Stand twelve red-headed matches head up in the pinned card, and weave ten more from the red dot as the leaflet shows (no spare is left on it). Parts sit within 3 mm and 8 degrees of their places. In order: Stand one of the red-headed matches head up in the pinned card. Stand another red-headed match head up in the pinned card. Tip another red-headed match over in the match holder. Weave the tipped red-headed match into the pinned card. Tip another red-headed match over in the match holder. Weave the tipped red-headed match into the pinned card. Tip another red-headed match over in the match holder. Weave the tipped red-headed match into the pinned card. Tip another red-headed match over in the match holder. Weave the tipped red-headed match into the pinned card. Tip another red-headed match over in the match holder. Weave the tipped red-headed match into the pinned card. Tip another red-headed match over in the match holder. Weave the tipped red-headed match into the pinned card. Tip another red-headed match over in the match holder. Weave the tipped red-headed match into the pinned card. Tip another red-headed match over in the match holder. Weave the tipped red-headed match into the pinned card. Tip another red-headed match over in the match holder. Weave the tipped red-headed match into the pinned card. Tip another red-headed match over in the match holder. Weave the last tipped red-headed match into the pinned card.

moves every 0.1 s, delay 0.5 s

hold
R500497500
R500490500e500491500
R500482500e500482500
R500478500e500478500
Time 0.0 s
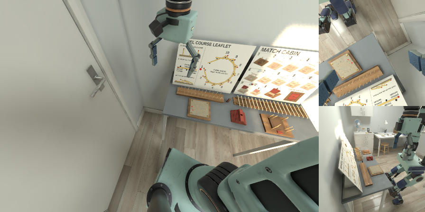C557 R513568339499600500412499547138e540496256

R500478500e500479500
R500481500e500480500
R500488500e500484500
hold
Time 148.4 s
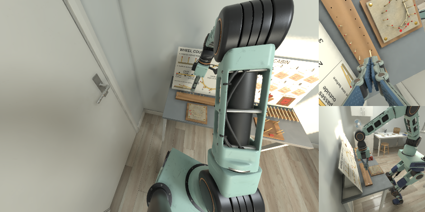C557 R552631372503599483456486411001e534523307

R493537500496503486500
R498530500497501493500
R499520500499500498500
R500513500
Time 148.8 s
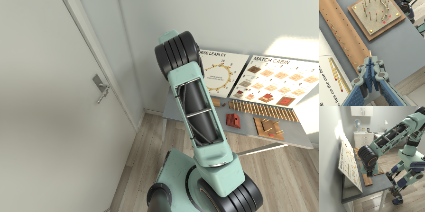C557 R534636373541586469445496417001e510544314

R500507499
R500504500500500500500
hold
R500501500
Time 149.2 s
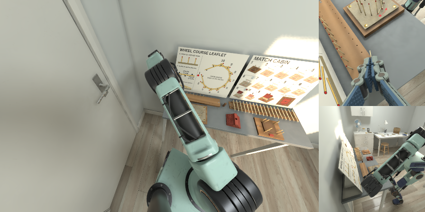C557 R532649373551578464442500418001e505560318

hold
hold
R500500500500500500510
R500500500500500500506
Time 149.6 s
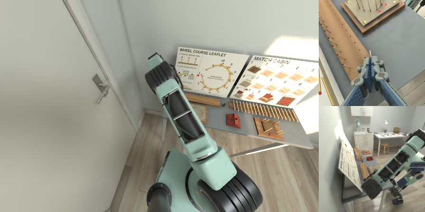C557 R531651373551578464442500418001e505561319

hold
hold
hold
hold
hold
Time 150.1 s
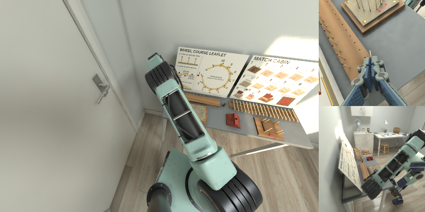C557 R531651373551578464442500418009e505561319

hold
R500500500
R500494499
R499489498
R499491499
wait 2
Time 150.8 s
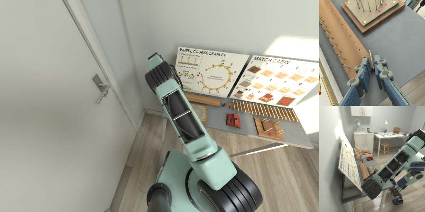C557 R531651373551578464442500418012e505561319

hold
R500498499505505500540
R501496498510511500540
R501494497516518501540
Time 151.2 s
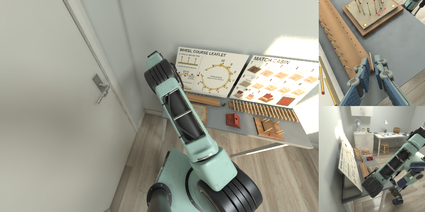C557 R531648373551578464442500418012e505559318

R501494497521525501500e497469484
R502493497524531502500e498467482
R502494497523533504500e501468481
R504496497522534505500
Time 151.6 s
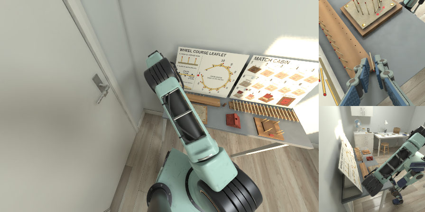C557 R531647373549580466436506423023e505555317

R504498497521536506500
R504501497518536507500
R504504498515536508500
R503506499513534509500
